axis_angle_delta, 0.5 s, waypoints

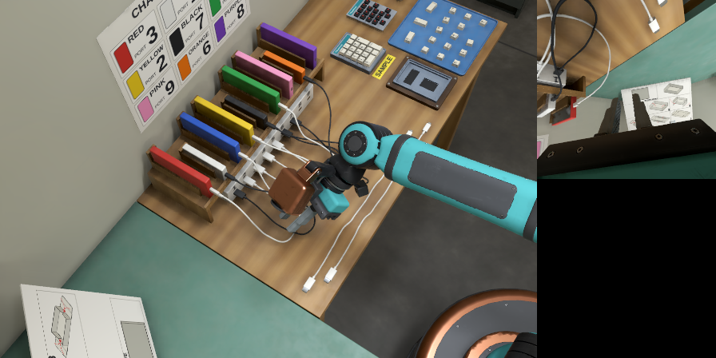R 648 72 161, 39 63 -67, -85 53 1, 22. Camera 380 472 1199, 30 -39 -87, -86 -51 -6

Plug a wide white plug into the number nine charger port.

position: -4.4 2.2 -3.2; rotation: 0.03 -0.02 1.00 23.3
